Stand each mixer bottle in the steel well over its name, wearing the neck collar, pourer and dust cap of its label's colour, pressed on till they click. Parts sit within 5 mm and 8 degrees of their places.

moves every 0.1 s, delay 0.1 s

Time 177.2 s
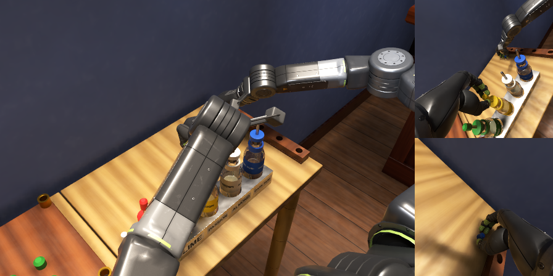C543 R515690471500600500422500562016t515532624i524563625m507563625r491540567l479539560e611627445 L501638386500600507529506404009t515466624i524443625m506442625r490457556l478458551e479604287

Rt500504500i500496500m500495500 L500479500500501500500t500505500i500494500m500495500r500500501l500500501
Rt500504500i500496500m500495500 L488476497500504500500t500508500i500490500m500490500r500502503l501502503
R501498500t499500500i500496500m499500500 L475481492499506500500t500506500i500492500m500492500r500503504l501502506
R501489498i500496500m500501499 L460490488499509500500m500496500r500503504l500501503
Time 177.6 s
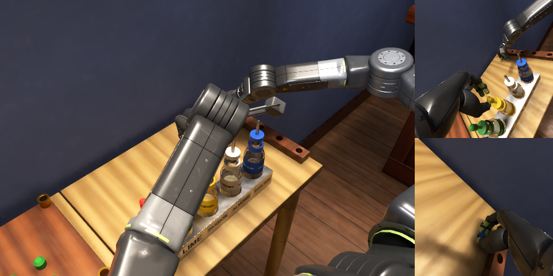C543 R515690471500600500422500562009t516535625i524558625m507559626r490540567l479539560e611627445 L498631386500600506526506404023t515472624i523435625m506434625r490458558l478459553e479604286

R502477494i500495500 L453501487499512500500r500501506l501502503
R506465484t500504499i500499500m500498500 L453515487499514500500l501502503
R510460473500501501500t502510497i499498499m500495499r500500498l500500498 L458528488498515501500
R513458466501502501500t502514496i499497498m499494498r500500497 L464538489498516501500
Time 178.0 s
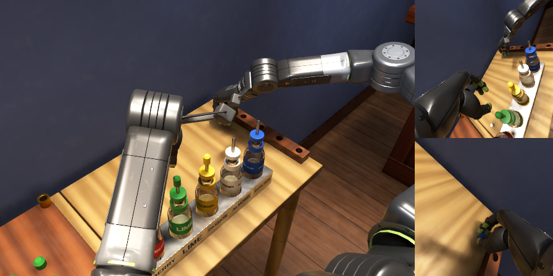C543 R516680466500600500422500562008t514534625i524556626m506559625r490540566l479539560e615619446 L479634381502600504509504400027t515474624i523433625m506432625r490460565l479462558e479612280

R513460463t502513496i498495498l501500497 L469543491499517501500r500499501l500499501
R512460462500502500500t502513496i498493497m499493497r500500497 L472546491499517501500e500509499
R512460462500502500500t502514495i498492497r500500497l501500497 L475547492499516501500r500500501e499505502
R513460462500502501500t502516494i498491496m500492496 L476548493499515502500
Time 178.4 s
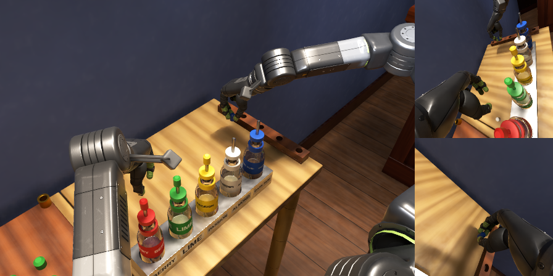C543 R520664451499600502424498564005t515537624i523556625m506558625r491540563l479539557e619608446 L465652377502600502485502401027t515474624i523433625m506432625r490460566l479461559e479616280

R513460462500502501500r500500497l500500498 L477548494499515502500
R513461462500502500500r499500497l500500498 L480546494499513501500
R512461461500502500500m500493497l500500498 L482544494500511501500
R512460461500502500500i499492497r500501498l500501498 L488536496500507501500
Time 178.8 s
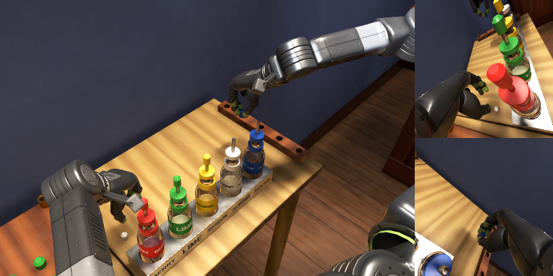C543 R525648435497600503426496567005t515537624i523556625m506557625r490540559l479540554e620597444 L455673374501600500466500406027t515474624i523433625m506432625r490460566l479461559e477619285

R512461462501502500500 L495524498500504501500
R512464464 L499511499500502501500
R511470468r499501499l500501499
R509484478
